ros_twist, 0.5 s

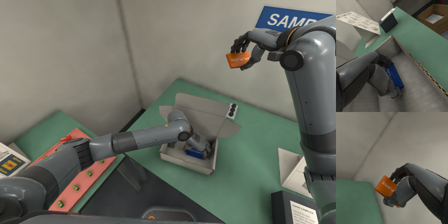R 597 -227 405, 39 14 -91, 85 31 42, 51, tips 17 13 124, 27 81 125, 6 79 124, -15 78 121. L 409 -111 20, 0 1 -100, 28 96 1, 76, tips 17 -3 124, 28 -94 125, 6 -96 125, -17 -94 121. Base. Head 3 50. Camera 139 3 648, 64 3 -77, 5 -100 0

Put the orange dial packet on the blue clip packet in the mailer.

right_twist: {linear: {x: 0.000, y: 0.000, z: 0.000}, angular: {x: 0.00, y: 0.00, z: 0.00}}
right_gripper: {position: 0.036}
right_thumb: {thumb_x: 0.000, thumb_y: 0.000, thumb_z: 0.000}
right_index: {index_x: 0.000, index_y: 0.000, index_z: 0.000}
right_middle: {middle_x: 0.000, middle_y: 0.000, middle_z: 0.000}
right_ring: {ring_x: 0.000, ring_y: 0.000, ring_z: 0.000}
left_twist: {linear: {x: 0.000, y: 0.000, z: 0.000}, angular: {x: 0.00, y: 0.00, z: 0.00}}
left_gripper: {position: 0.081}
left_thumb: {thumb_x: -0.003, thumb_y: 0.028, thumb_z: -0.002}
left_index: {index_x: 0.002, index_y: -0.021, index_z: -0.002}
left_middle: {middle_x: 0.000, middle_y: -0.004, middle_z: 0.000}
left_ring: {ring_x: 0.000, ring_y: -0.012, ring_z: -0.001}
cmd_vel: {linear: {x: 0.000, y: 0.000}, angular: {z: 0.000}}
head: {pan: 0.00, tilt: 0.00}
